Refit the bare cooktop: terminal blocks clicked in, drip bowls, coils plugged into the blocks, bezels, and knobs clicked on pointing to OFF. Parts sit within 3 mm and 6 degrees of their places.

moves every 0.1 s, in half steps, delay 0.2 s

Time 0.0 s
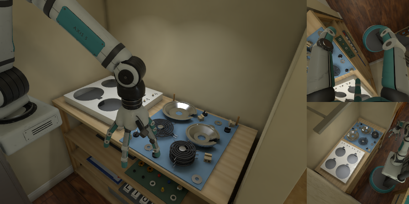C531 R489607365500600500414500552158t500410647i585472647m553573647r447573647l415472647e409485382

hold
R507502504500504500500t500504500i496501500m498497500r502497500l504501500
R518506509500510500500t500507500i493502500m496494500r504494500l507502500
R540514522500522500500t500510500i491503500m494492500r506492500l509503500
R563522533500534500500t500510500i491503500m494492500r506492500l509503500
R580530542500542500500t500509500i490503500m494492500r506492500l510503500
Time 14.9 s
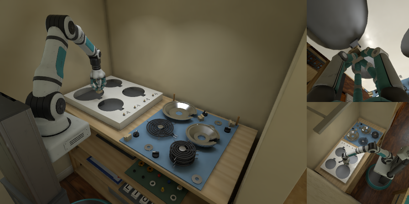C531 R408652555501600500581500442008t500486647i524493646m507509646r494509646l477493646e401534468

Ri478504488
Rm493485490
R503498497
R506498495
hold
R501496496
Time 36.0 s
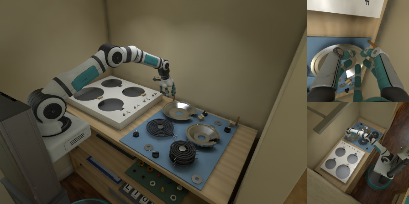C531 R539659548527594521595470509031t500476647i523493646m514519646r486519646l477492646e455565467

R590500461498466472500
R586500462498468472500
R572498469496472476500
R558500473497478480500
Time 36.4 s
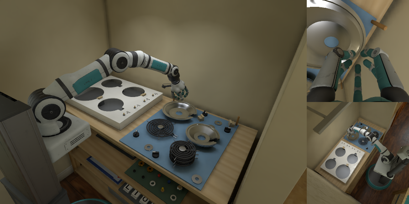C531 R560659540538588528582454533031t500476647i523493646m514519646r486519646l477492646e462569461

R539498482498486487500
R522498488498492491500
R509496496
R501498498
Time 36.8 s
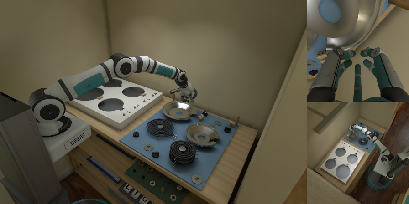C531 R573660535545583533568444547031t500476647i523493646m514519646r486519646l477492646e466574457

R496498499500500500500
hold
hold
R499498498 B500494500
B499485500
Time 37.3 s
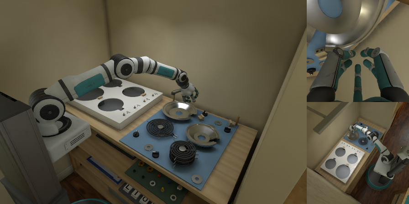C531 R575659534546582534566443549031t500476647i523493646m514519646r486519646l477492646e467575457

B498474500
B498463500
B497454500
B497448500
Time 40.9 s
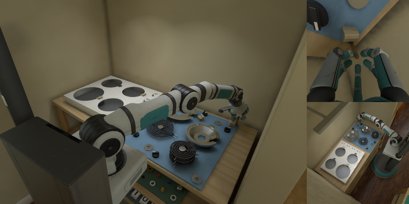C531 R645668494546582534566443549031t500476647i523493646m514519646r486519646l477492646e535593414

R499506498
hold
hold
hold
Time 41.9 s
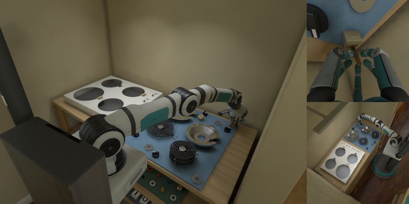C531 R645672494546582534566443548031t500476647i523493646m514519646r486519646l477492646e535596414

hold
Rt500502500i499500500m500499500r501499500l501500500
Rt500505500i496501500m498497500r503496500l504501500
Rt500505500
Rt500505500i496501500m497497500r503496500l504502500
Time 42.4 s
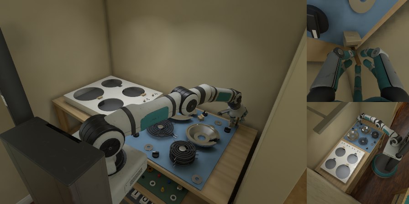C531 R644672494546582534566443548030t500477647i523493646m514519646r486519647l477492646e535595414

Rt500505500i496501500m497497500r503496500l505502500
Rt500505500i496501500m498497500r503496500
Rt500505500i496501500m498496500r503496500l505501500
Rt500502500i496502500m498496500r503495500l505501500
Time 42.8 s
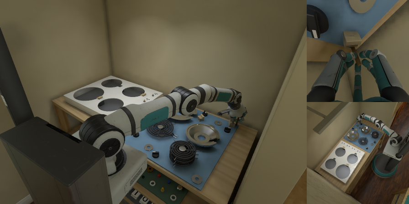C531 R644672494546582534566443548019t500484647i518494646m510515646r490514647l482494647e535595414

Rt500500499i495502500m497496500r500499499l505502500
Ri495502500m497496500l505502500
Ri495501500m499500500r500500499l506502500
Ri495501500l501500500
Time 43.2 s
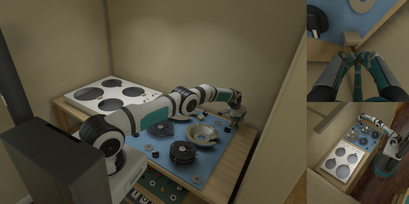C531 R644672494546582534566443548014t500485647i513496647m509511647r491512647l487496647e535595414

Rt500504498i494502496m495493496r504495497l508503495
Rt500514492i481506486m486482486r513483487l522507485
Rt500518489i475508480m483477481r516478482l528509479
Rt500516490
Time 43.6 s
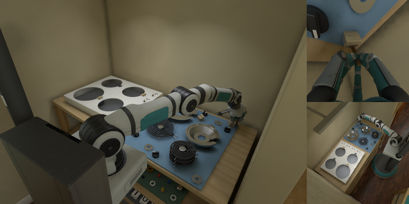C531 R644672494546582534566443549012t500486646i511497647m508511647r491512647l488496648e535595414

Rm484478481
Rt500514491
hold
Ri477508482
hold
R497496497
R494496492
R492496485t500515491i475508481m482477479r516478481l528508478
R485496473t500516490i472509478m480474475r518475477l531509475
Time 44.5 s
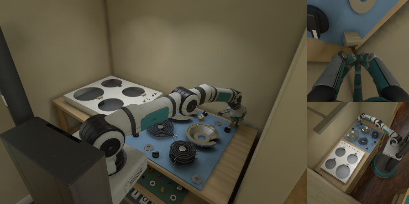C531 R645672494546582534566443549009t500489644i510497646m507510646r492511646l489497647e535595414

R480496461t500517488i469509474m478471470r520473473l534509471
R474494453t500518487i468509472m478470468r521471471l535509470
R471494450
R471496450l534510470
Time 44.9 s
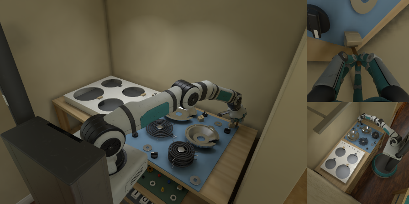C531 R643672490546582534566443549008t500490644i510498646m507510647r492511646l490497647e535585413

R471496450
R471496450
R470496452
R473496455
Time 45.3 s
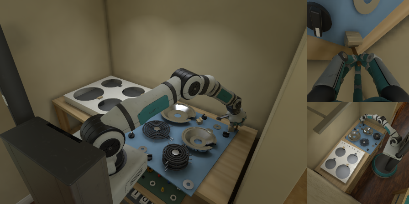C531 R639672480546582534566443548008t500491644i510498646m507510647r492511646l490497646e534572409

R476496462
R481496472t500516489i469509473m478469468r522472471l534511470
R485496481
R487496488
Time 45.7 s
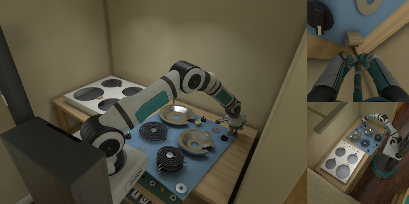C531 R634672471546582534566443548008t500491643i510498646m507511647r492511646l490497646e533564405

hold
hold
hold
R491494495t500508495i483505488m487482486r513485487l519507487
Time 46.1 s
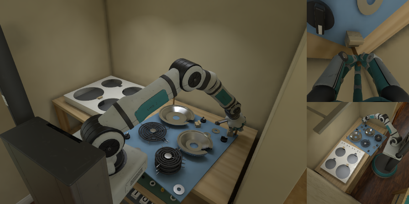C531 R633672469546582534566443548008t500491643i510498646m507511647r492511646l490497646e532562404

Rt500501500i499500500m500499500r500499500l501500500
R493492496t500499500i501500500m500501500r500501500l499500500
Rt500499500
R494494498t500498499i501500499m500499498r501499498l500500499
R496496499t500498500m500499498r501499498l500499499
R496494499t500495500i505498500m502502498r499502498l496498499
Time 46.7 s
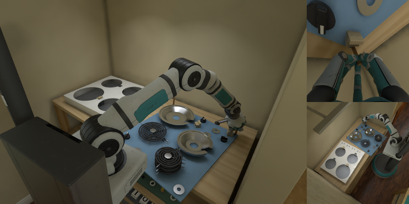C531 R633671469546582534566443548013t500490644i511498646m509514648r489514648l488497647e532561404

Rt500489502i510496500m505507498r497506498l488496499
Rt500489503i510496501m506508499r496507499l490497500
R498496499i507496501m504505500r497506500
Ri504498501m501502501r499502501
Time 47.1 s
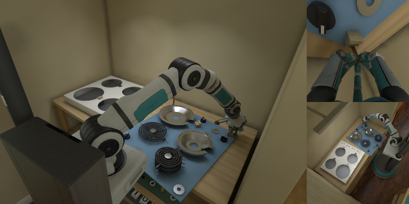C531 R632671469546582534566443548020t500484644i515496645m511515646r487516646l484495646e532561404

Rr501499501
R499496498m499499500
Rt500499500
hold
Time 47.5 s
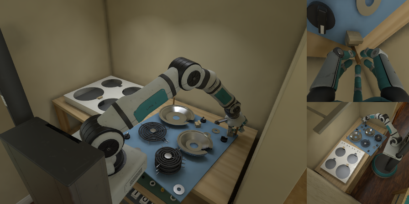C531 R632671469546582534566443548033t500477646i523493647m515520647r485520647l477493646e532561404

hold
R497482497t500496500i504499500m502503500r498503500l496499500
R497464497t500493500i506498500m504505500r496505500l494498500
R495448496496494499500
R491446495488484497500
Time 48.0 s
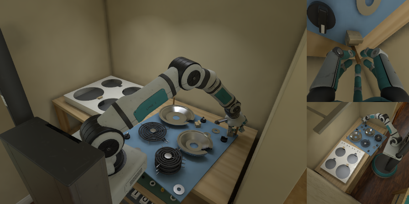C531 R632669469546582534566443548033t500475646i523493647m514520646r486520647l477493646e531560403

R490458497476466495500
R488478499466450494500
R487494501462438495500
R487502502460434495500
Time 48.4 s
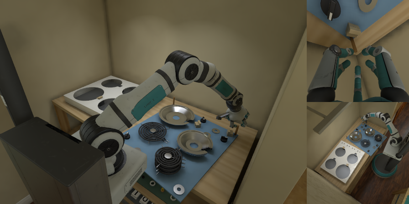C531 R631659468543584532557447562044t500469646i528491647m518524646r482524647l471491646e529554402

R487506502462430495500
R486508504463430498500
R487510502466428501500
R487510502468426501500
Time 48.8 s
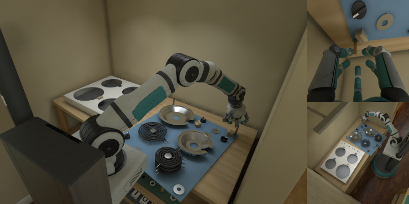C531 R628660468532591525516469594045t500469646i529491647m518525646r482524647l471491646e530558404

R487508502472426502500
R487508502474426503500
R487508502476426505500
R487510502479428507500
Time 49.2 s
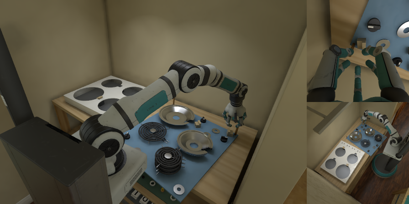C531 R625662469520597517463492592045t500469646i529491647m518525646r482524647l471491646e532566407

R489508503486438506500
R489506501488448507500
R492502500492464506500
R494502500495478503500
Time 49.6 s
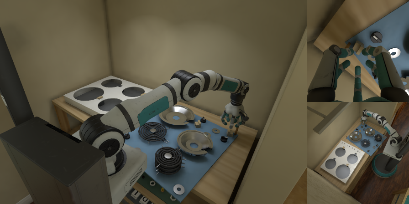C531 R623665470509599509421501562045t500469646i529491647m518525646r482524647l471491646e535576409

hold
R496498499500498500500
hold
hold
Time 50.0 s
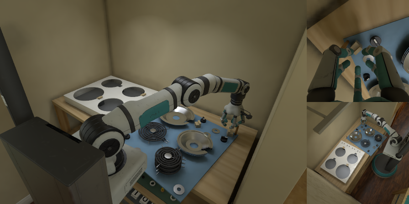C531 R622666470504600505411501545045t500469646i529491647m518525646r482524647l471491646e536582411

R501514498500498500500
R501530498500496500500
R498540499500496500500
R500536500502496499500
R498530499
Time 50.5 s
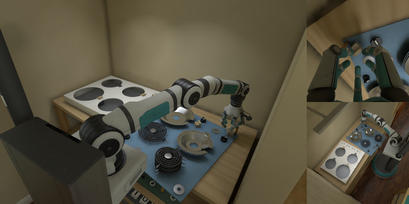C531 R622669470504600505410501544045t500469646i529491647m518525646r482524647l471491646e536585411

R499518498
R496508499500500500500
hold
hold
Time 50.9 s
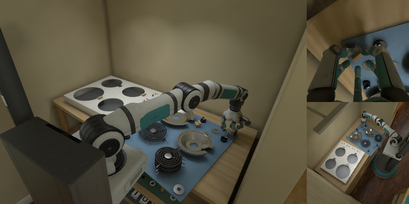C531 R622676470504600506409501542045t500469646i529491647m518525646r482524647l471491646e537589411

R499496498
Rt500501500i498500500m499499500r501499500l501500500
Rt500504500i495501500m497496500r503496500l505501500
R496500499
Rt500504500i495502500m497496500r503496500l505501500
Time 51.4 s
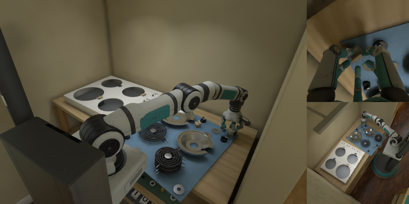C531 R622676470504600506409501542044t500470646i528491647m518524646r482524647l472491646e537590411

Rt500504500i495502500m497496500r503496500l505502500
R499500498t500504500i499500500m497496500r503496500l499500500
R499502498t500504500i500500499m497496500r503496499l499500499
Rt500504500m497496500r503496500l499500499
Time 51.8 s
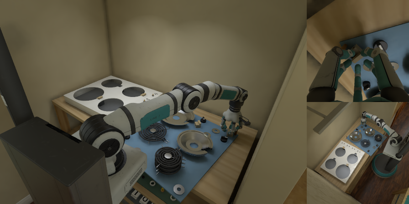C531 R622677470504600506409501542032t500475646i524492648m514519647r486519647l476492647e537590411

R496502499t500504500m497496500r503496500
Rt500504500m497496500r503496500
R496500499t500504500m497496500r503496500
Rt500504500m497496500r503496500
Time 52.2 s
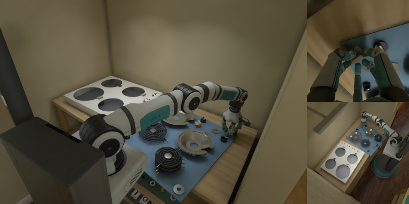C531 R622677470504600506409501542022t500480646i525492647m511515647r489515647l474492646e537590411

Rt500504500m497496500r503495500
Rt500504500m497495500r500500499
Rt500499500m497495500
Rt500501499m498498499r501498498
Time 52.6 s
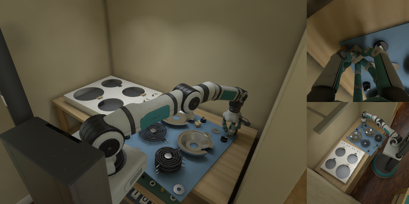C531 R622677470504600506409501542013t500484647i525492647m508511647r491512648l474492646e537590411

Rt500506497i492502497m495493495r507490495l508502497
R499500498t500512494i485505492m491487489r511484490l515505493
Rt500516491i479507489m487483485r514481486l521507489
hold
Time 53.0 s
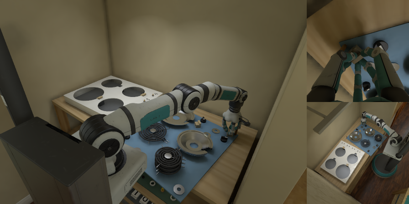C531 R622678470504600506409501542010t500484646i524492646m506509647r492511647l475492646e537590411

R497496497i481506490r512482487
R497484497i481505490m489483486
R494468498500502500500
R478454504500510500500
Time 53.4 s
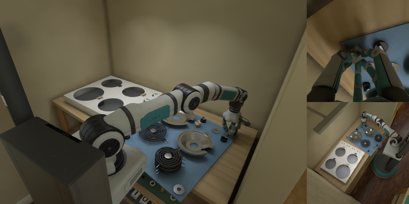C531 R622677470504600506409501542008t500485646i523493646m506508646r493510646l476492646e537590411

R455450510500522500500
R433456516500536500500
R415470521498548501500
R405480525498552501500
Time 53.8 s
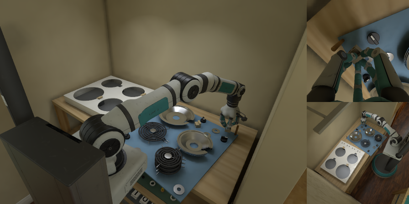C531 R616668472505600506415501553008t500485646i523493646m506508646r494510646l476492646e534578411

R403486526499552502500
R404488524499554502500
R406488523499554502500
R405488525499554502500
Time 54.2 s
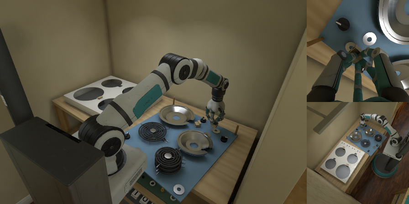C531 R596665477506600503442501581008t500485646i523493646m506508646r494510646l476492646e524560414

R405490525499554502500i480504490m489484487r511482487l519506490
R405490525499554502500
R406488523501554502500
R406488523501554502500
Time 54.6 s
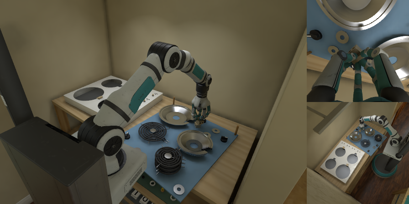C531 R575663483506600500479501598008t500485646i523493646m506508646r493510646l476492646e513550416

R408490523499554502500
R407490525499554502500
R407488525501554502500
R406488523501554502500
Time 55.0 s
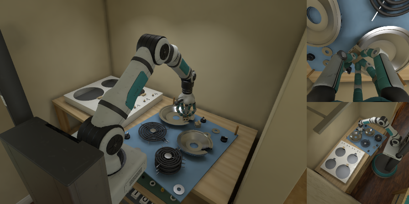C531 R554661489505600498519501598008t500485646i523493646m506508646r494510646l476492646e504544419

R406490523501554502500
R408490523501554502500i480503489m490483487
R410488524501554502500
R408490521501554502500
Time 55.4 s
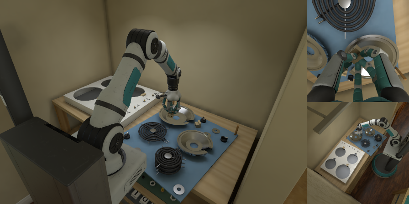C531 R533659495503600498557500582008t500485646i523492646m506508646r494510646l476492646e494540420

R406490523502552501500
R406488523502552501500
R408488523501554502500r510482487l520505490
R408490521501554502500
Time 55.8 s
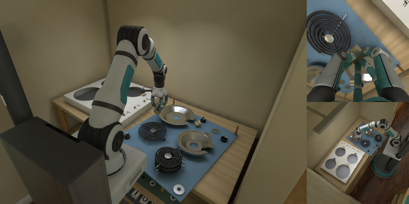C531 R513657501502600498584500554008t500485646i523492646m506507646r494509646l476492646e485537422

R408490521502554501500
R408488523502554501500
R408488523502554501500
R408488521502554501500
